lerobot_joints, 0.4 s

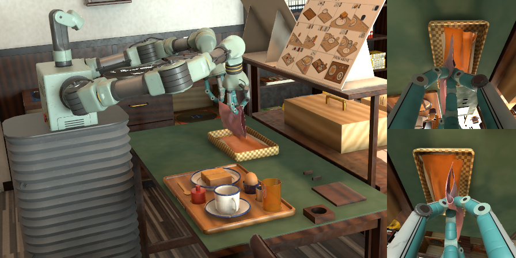R joints 108 46 -97 78 -108 105 31, 591 -303 184, 14 17 -98, -85 53 -3, 0, tips 0 -6 148, 8 7 148, -7 2 148. L joints 101 -8 -83 48 -121 107 51, 598 -124 185, 13 -18 -97, 88 47 3, 0, tips 0 5 148, 9 -8 148, -6 -3 148. Torso joints 243. Base. Camera -201 -2000 702, 32 90 -30, 93 -36 -6
{"right_j1.pos": 108.2, "right_j2.pos": 46.0, "right_j3.pos": -97.0, "right_j4.pos": 77.5, "right_j5.pos": -108.2, "right_j6.pos": 104.5, "right_j7.pos": 30.7, "right_grip.pos": 0, "right_thumb_x.pos": 0.0, "right_thumb_y.pos": -5.5, "right_thumb_z.pos": 147.9, "right_index_x.pos": 8.2, "right_index_y.pos": 7.1, "right_index_z.pos": 148.4, "right_middle_x.pos": -7.2, "right_middle_y.pos": 2.4, "right_middle_z.pos": 148.4, "left_j1.pos": 101.0, "left_j2.pos": -8.3, "left_j3.pos": -82.6, "left_j4.pos": 48.4, "left_j5.pos": -121.0, "left_j6.pos": 107.2, "left_j7.pos": 51.4, "left_grip.pos": 0, "left_thumb_x.pos": 0.0, "left_thumb_y.pos": 5.3, "left_thumb_z.pos": 147.8, "left_index_x.pos": 9.1, "left_index_y.pos": -7.7, "left_index_z.pos": 148.1, "left_middle_x.pos": -5.6, "left_middle_y.pos": -3.4, "left_middle_z.pos": 147.8, "t1.pos": 243.2, "forward.pos": 0.0, "left.pos": 0.0, "turn_left.pos": 0.0}

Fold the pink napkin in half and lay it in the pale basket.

{"right_j1.pos": 108.2, "right_j2.pos": 46.0, "right_j3.pos": -97.0, "right_j4.pos": 77.5, "right_j5.pos": -108.2, "right_j6.pos": 104.5, "right_j7.pos": 30.7, "right_grip.pos": 0, "right_thumb_x.pos": 0.0, "right_thumb_y.pos": 3.5, "right_thumb_z.pos": 143.5, "right_index_x.pos": -3.1, "right_index_y.pos": -1.9, "right_index_z.pos": 141.9, "right_middle_x.pos": 4.5, "right_middle_y.pos": -2.8, "right_middle_z.pos": 141.5, "left_j1.pos": 101.0, "left_j2.pos": -8.3, "left_j3.pos": -82.6, "left_j4.pos": 48.3, "left_j5.pos": -121.0, "left_j6.pos": 107.2, "left_j7.pos": 51.4, "left_grip.pos": 6, "left_thumb_x.pos": 0.0, "left_thumb_y.pos": -10.8, "left_thumb_z.pos": 138.6, "left_index_x.pos": -10.3, "left_index_y.pos": 6.1, "left_index_z.pos": 135.1, "left_middle_x.pos": 12.8, "left_middle_y.pos": 7.4, "left_middle_z.pos": 135.0, "t1.pos": 243.2, "forward.pos": -0.1, "left.pos": 0.0, "turn_left.pos": 0.0}
